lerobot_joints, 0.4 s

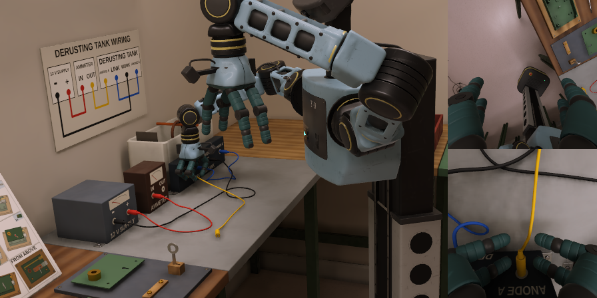R joints 39 92 -58 96 90 -72 -50, 382 -516 34, 0 0 -100, 57 82 0, 29, tips 19 -22 109, 19 23 109, -19 23 109, -19 -23 109. L joints 169 64 -134 99 -56 115 -35, 362 359 408, 0 0 -100, 43 -90 0, 112, tips 19 66 131, 19 -66 131, -19 -66 131, -19 66 131. Torso joints 684. Base. Camera 506 1359 664, -12 -96 -27, -99 14 -7
{"right_j1.pos": 39.5, "right_j2.pos": 91.9, "right_j3.pos": -57.7, "right_j4.pos": 96.1, "right_j5.pos": 89.5, "right_j6.pos": -71.7, "right_j7.pos": -50.4, "right_grip.pos": 26, "right_thumb_x.pos": 18.6, "right_thumb_y.pos": -22.3, "right_thumb_z.pos": 109.3, "right_index_x.pos": 18.6, "right_index_y.pos": 22.9, "right_index_z.pos": 109.1, "right_middle_x.pos": -18.6, "right_middle_y.pos": 22.6, "right_middle_z.pos": 109.2, "right_ring_x.pos": -18.6, "right_ring_y.pos": -23.0, "right_ring_z.pos": 109.4, "left_j1.pos": 169.0, "left_j2.pos": 63.7, "left_j3.pos": -134.2, "left_j4.pos": 98.9, "left_j5.pos": -56.1, "left_j6.pos": 115.2, "left_j7.pos": -34.8, "left_grip.pos": 100, "left_thumb_x.pos": 18.6, "left_thumb_y.pos": 66.1, "left_thumb_z.pos": 131.0, "left_index_x.pos": 18.6, "left_index_y.pos": -66.1, "left_index_z.pos": 131.0, "left_middle_x.pos": -18.6, "left_middle_y.pos": -66.1, "left_middle_z.pos": 131.0, "left_ring_x.pos": -18.6, "left_ring_y.pos": 66.1, "left_ring_z.pos": 131.0, "t1.pos": 684.1, "forward.pos": 0.0, "left.pos": 0.0, "turn_left.pos": 0.0}

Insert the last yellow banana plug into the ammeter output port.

{"right_j1.pos": 41.3, "right_j2.pos": 97.4, "right_j3.pos": -55.3, "right_j4.pos": 102.8, "right_j5.pos": 92.5, "right_j6.pos": -75.3, "right_j7.pos": -48.2, "right_grip.pos": 26, "right_thumb_x.pos": 18.6, "right_thumb_y.pos": -22.3, "right_thumb_z.pos": 109.4, "right_index_x.pos": 18.6, "right_index_y.pos": 22.5, "right_index_z.pos": 109.2, "right_middle_x.pos": -18.6, "right_middle_y.pos": 23.0, "right_middle_z.pos": 109.2, "right_ring_x.pos": -18.6, "right_ring_y.pos": -23.5, "right_ring_z.pos": 109.2, "left_j1.pos": 169.1, "left_j2.pos": 63.8, "left_j3.pos": -134.2, "left_j4.pos": 99.0, "left_j5.pos": -56.1, "left_j6.pos": 115.3, "left_j7.pos": -34.8, "left_grip.pos": 100, "left_thumb_x.pos": 18.6, "left_thumb_y.pos": 66.1, "left_thumb_z.pos": 131.0, "left_index_x.pos": 18.6, "left_index_y.pos": -66.1, "left_index_z.pos": 131.0, "left_middle_x.pos": -18.6, "left_middle_y.pos": -66.1, "left_middle_z.pos": 131.0, "left_ring_x.pos": -18.6, "left_ring_y.pos": 66.1, "left_ring_z.pos": 131.0, "t1.pos": 684.1, "forward.pos": 0.2, "left.pos": -0.1, "turn_left.pos": 0.0}
